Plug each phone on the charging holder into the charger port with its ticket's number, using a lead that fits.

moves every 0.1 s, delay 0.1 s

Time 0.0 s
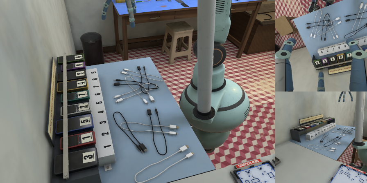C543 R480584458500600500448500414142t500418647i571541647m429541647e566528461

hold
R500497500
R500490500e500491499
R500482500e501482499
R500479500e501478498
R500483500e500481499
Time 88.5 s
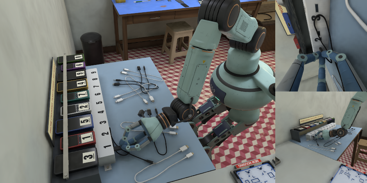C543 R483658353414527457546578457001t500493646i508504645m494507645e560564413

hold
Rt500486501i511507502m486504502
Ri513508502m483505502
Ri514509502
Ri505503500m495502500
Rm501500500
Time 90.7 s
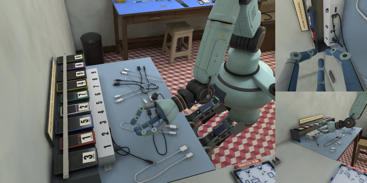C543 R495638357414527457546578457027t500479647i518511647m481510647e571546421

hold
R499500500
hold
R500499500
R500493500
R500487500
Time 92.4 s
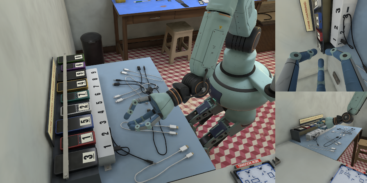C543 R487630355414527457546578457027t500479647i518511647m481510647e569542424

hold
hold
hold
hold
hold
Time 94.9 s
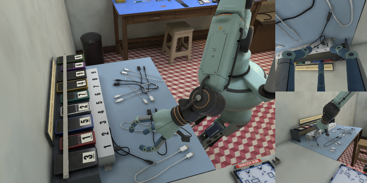C543 R499642350432573508446458427056t500464647i531518647m468518647e569546411

R507510498482527488500
R507511498483527488500
R507512497483527488500
R506514497484528488500
R506515497485528488500
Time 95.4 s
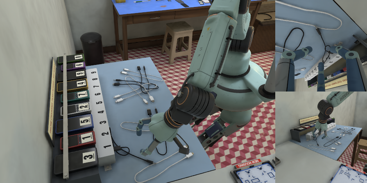C543 R503649349455589511412458479056t500464647i531518647m468518647e565549410

R506517498487528488500
R506517499489525488500
R505515499491521490500
R503510499495512494500
hold
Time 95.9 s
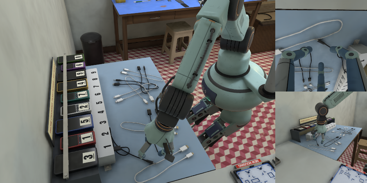C543 R507657348479597507407478529056t500464647i531518647m468518647e560554409

hold
hold
R499506501
R499511501
R499511501
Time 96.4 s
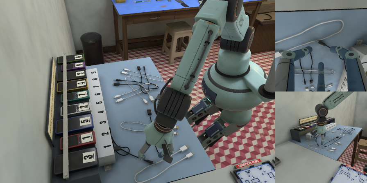C543 R507659348479598506407479529056t500464647i531518647m468518647e559555409

R500509500
R500506500
R500503499
R501500496
R503500491
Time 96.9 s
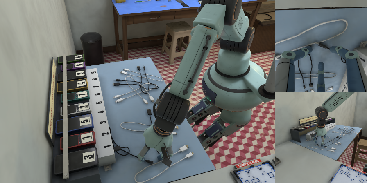C543 R507663348479598506407479529056t500464647i531518647m468518647e558557407

R503500489
R503500491
R501499495
R500497500
R499492503
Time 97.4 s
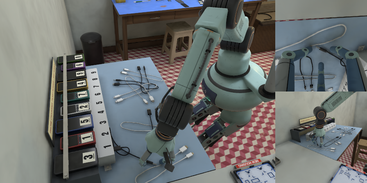C543 R508662344479598506407478529056t500464647i531518647m468518647e559559405

R499488504
R500486502
R500484500
R500489500
hold
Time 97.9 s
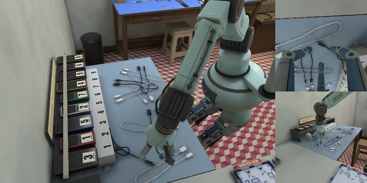C543 R508655345479598506407478529056t500464647i531518647m468518647e560555408

hold
hold
R495504498498502495500
R489508496496504488500
R486511495495504485500
R487510495494504487500
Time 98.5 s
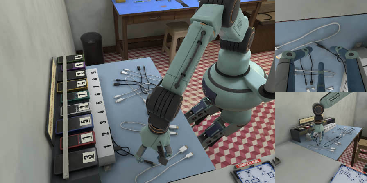C543 R505658344491600503406490533056t500464647i531518647m468518647e557558407

R493506497496502492500
hold
hold
hold
Ri493496500m507496500
Ri495497502m504497502
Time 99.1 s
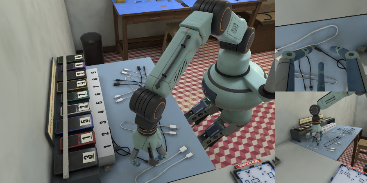C543 R503660342501600499407501535056t500464647i531518647m468518647e552564407

Rm504497502
Ri495497501m505497501
Ri494497500m506497500
Ri493496500m507497500
Ri493496499m507496499
